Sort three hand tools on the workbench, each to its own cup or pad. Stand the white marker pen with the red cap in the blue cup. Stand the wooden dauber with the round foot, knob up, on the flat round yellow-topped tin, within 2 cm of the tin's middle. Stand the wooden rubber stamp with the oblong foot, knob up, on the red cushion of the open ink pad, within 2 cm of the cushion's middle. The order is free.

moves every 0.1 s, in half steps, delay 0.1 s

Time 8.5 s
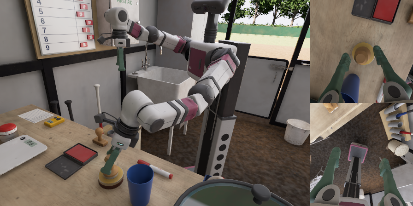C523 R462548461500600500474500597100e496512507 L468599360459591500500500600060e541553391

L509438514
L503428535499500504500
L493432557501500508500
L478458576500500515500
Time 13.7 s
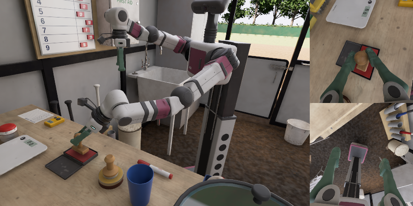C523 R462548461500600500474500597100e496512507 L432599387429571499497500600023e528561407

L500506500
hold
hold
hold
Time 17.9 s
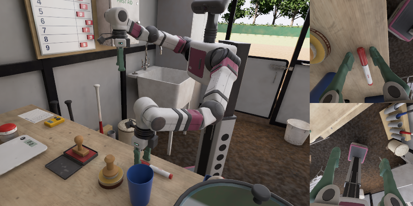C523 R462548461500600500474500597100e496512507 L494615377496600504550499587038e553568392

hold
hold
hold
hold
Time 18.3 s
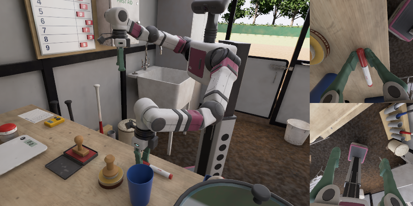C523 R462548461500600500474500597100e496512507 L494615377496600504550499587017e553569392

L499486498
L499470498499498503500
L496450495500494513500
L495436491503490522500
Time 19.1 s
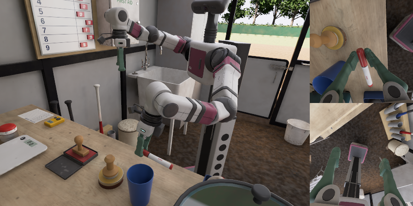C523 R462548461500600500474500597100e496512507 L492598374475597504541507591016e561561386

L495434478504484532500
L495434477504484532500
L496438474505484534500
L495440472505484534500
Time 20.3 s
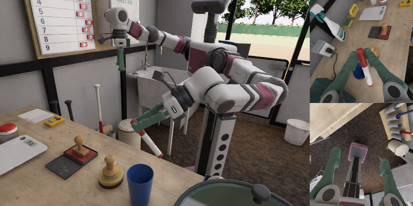C523 R462548461500600500474500597100e496512507 L489562355416553491496511599016e591542379

L499482465504484532500
L500488466502484533500
L498492469503486528500
L497496472502488525500
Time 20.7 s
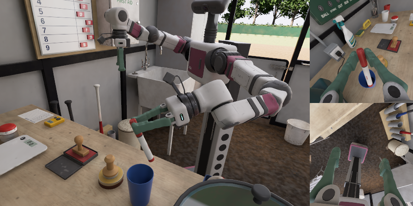C523 R462548461500600500474500597100e496512507 L489558347407532481482505598016e595546380

L495504477502490518500
L493508483501494510500
L493504492
L497502499
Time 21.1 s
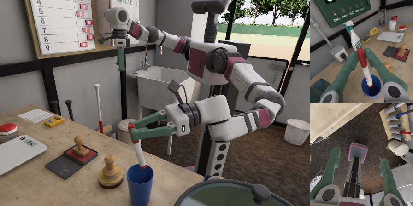C523 R462548461500600500474500597100e496512507 L488558341405519475475501597016e593554382

hold
hold
hold
hold
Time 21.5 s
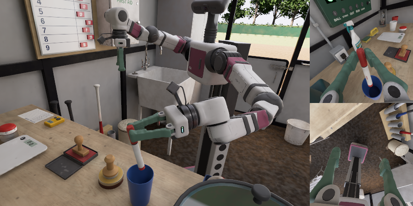C523 R462548461500600500474500597100e496512507 L488558341405519475475501597016e593555382

L500514500
L500530500
L500554500501498502500
L500576500
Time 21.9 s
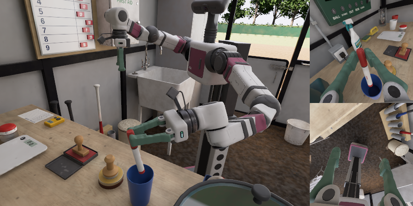C523 R462548461500600500474500597100e496512507 L488563341405519475475501597016e593558383

L500584500
L500578500
L500560500
L503542501
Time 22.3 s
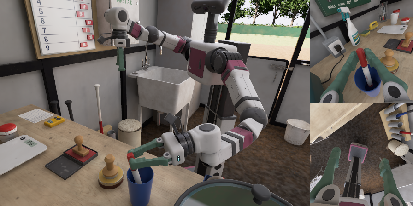C523 R462548461500600500474500597100e496512507 L487581341405518474474500597016e590571388

L503526501
L500516500502500499526
L500508500
hold
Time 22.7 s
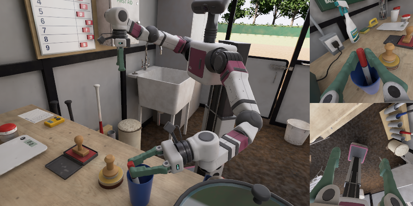C523 R462548461500600500474500597100e496512507 L487586341405518475474500597016e588576391

hold
hold
hold
hold
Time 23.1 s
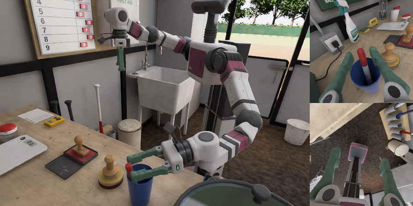C523 R462548461500600500474500597100e496512507 L487586341405519475474500597042e588576391

hold
L509492501
L518482505
L528468508499500498500
L533456510501500496540
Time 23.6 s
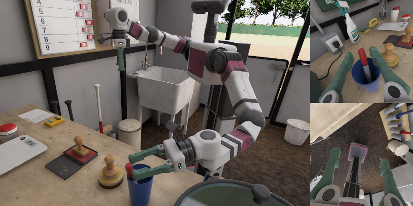C523 R462548461500600500474500597100e496512507 L489584341405519474474500597042e591574390

L526460508503500489540
L517470507503500484540
L510472505507502481540
L509470503507502477540
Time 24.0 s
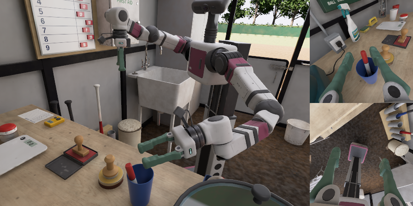C523 R463548461500600500474500597100e496512507 L495576343407526474474500596045e599561385

L511464503508500472540
L512458505509500468540
L512458505507500470500
L509462503507500475500
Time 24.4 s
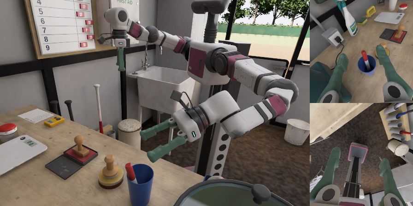C523 R462548461500600500474500597100e496512507 L498569344415547477474500597078e599540380

L507470502505500482500
L505476503503500491500
L503486501
hold
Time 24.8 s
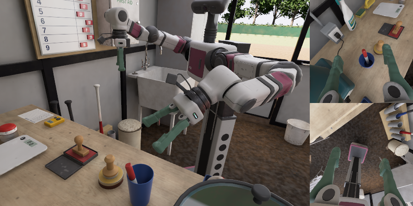C523 R462548461500600500474500597100e496512507 L499562344422559479474500597100e597529380

L500498500500500500500
hold
hold
hold
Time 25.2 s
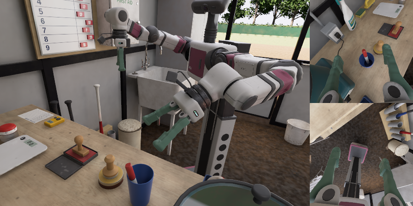C523 R462548461500600500474500597100e496512507 L499561344422559479474500597100e597529380

L501500502
hold
hold
hold
L500500500
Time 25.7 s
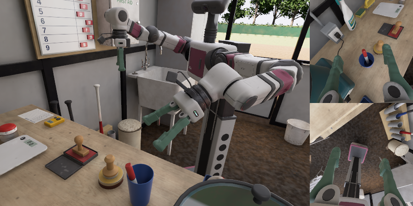C523 R462548461500600500474500597100e496512507 L499561344422559479474500597100e597528380

hold
hold
hold
hold
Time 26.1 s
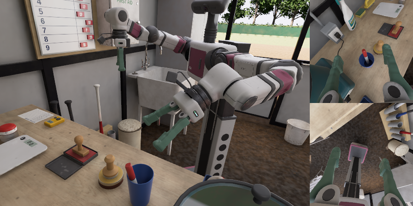C523 R462548461500600500474500597100e496512507 L499561344422559479474500597100e597529380

hold
hold
hold
hold
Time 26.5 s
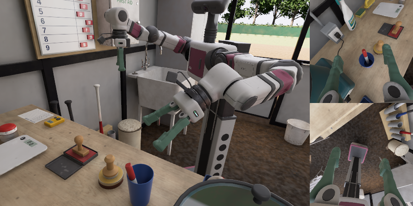C523 R462548461500600500474500597100e496512507 L499561344422559479474500597100e597529380

done
